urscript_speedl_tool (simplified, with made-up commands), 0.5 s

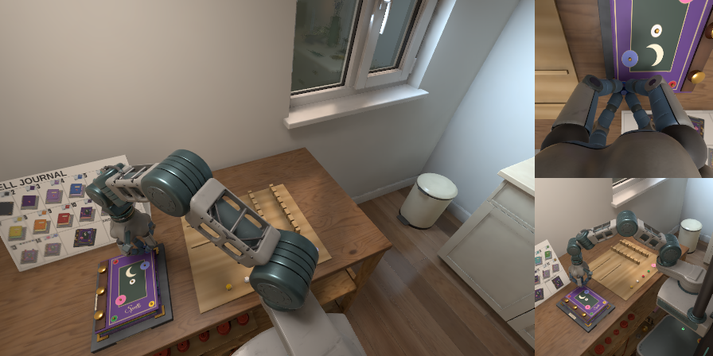R -399 703 424, 0 100 -1, -93 0 38, 13, tips 0 -16 158, 16 0 158, 0 16 158, -16 0 158. Base. Camera 794, 0 69 73, 100 0 0

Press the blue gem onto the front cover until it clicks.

speedl(in_tool([0.000, 0.000, 0.004, 0.00, 0.00, 0.00]), a=5)
rq_move(255)
set_thumb([0.000, 0.000, 0.000])
set_index([0.000, 0.000, 0.000])
set_middle([0.000, 0.000, 0.000])
set_ring([0.000, 0.000, 0.000])
set_base([0.000, 0.000, 0.000])
